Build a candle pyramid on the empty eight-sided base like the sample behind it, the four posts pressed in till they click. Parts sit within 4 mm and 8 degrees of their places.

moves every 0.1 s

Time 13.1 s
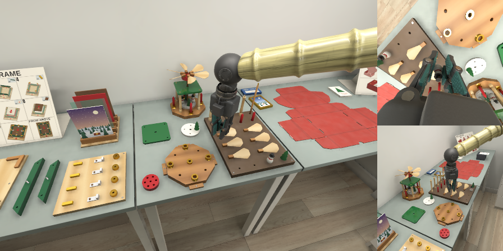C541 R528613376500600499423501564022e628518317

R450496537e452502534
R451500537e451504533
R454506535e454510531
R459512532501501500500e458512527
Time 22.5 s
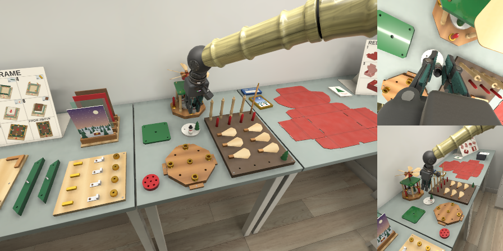C541 R505616414491597523593500536022e592508330

R494513507
R500509502
R501505500
R500502500
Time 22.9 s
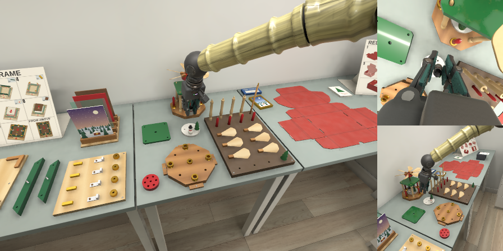C541 R503620416491597524594501534022e589510332

R500501500
hold
hold
hold
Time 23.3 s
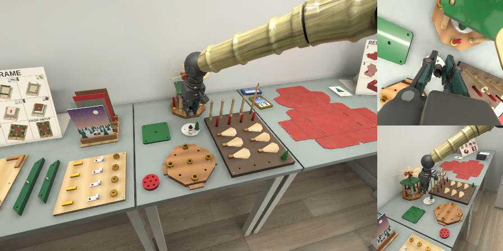C541 R503621416491597524594501534022e589510332

R501509500499500503500
R501519500498500506500
R502527500e512521509
R501528500500499502500e504517509
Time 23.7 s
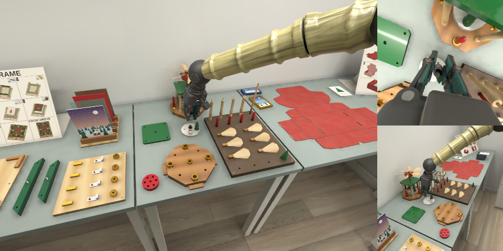C541 R504629416485596522594506534022e592516334

R499522499
R499514499500500500500
R500508500
R500506501
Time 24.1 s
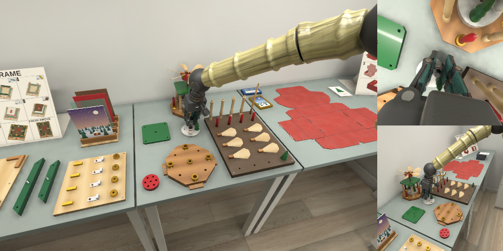C541 R504635416485596522594507535022e592519336

R500504500
R500502500
hold
hold
R500501500500500500509
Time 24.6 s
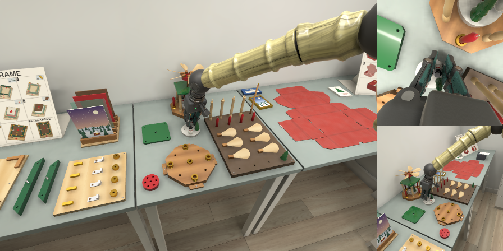C541 R504636416485596522594507535022e591519337

hold
hold
R500501500
R500496500
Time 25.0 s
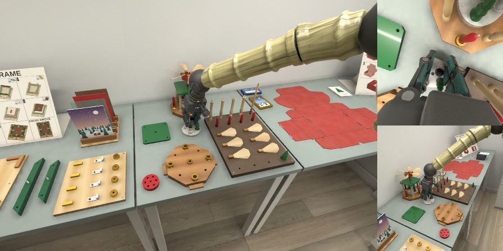C541 R504636416485596522594507535031e591519337

R500487500
R500476499e507492493
R501467498500499500500e510489490
R511465492499495499503e520489486
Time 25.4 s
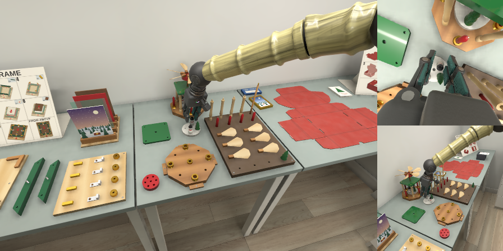C541 R504627416485596522593507535031e594516334

R526467483498488499500
R542473474497482498500
R550480468496478497500e556502473
R553486465496476496500e557507471
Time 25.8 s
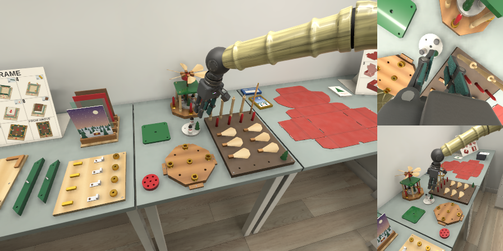C541 R519615406483597515583505556034e613513324

R554490464496475495500e554508470
R556492463496475495500e550508468
R556495463497475495500e547509466
R556498463497474495500e545510465
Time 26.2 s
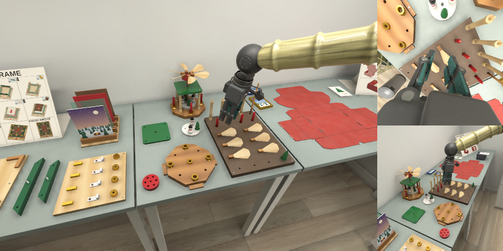C541 R543611390486599506557503582034e635517309

R556499463498474494500e542511464
R556502464498475494500e540512462
R556505463498475494500e538513460
R555508464499475494500e536514459
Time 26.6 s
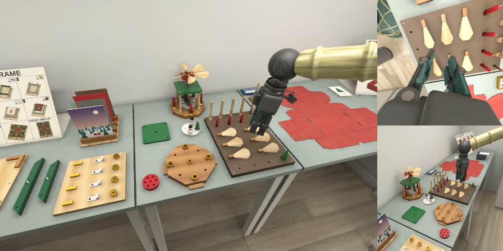C541 R567611375492600500523502597034e653522292

R553512466500476494500e534517459
R544517471500480495500e527518467
R530519480500486496500e519516478
R516517489499492497500
